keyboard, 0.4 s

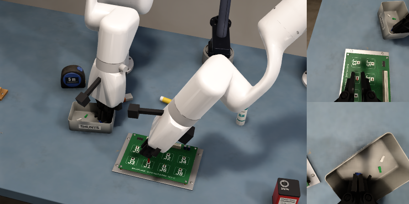R -94 965 1045, -11 99 -13, -77 0 64, 4. L 32 925 879, -46 88 10, 18 -2 98, 12. Camera 996, 3 66 75, 100 -4 0

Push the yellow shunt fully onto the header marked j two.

R> x4 L> d12 r39 s6 i12 q38 j1 x3
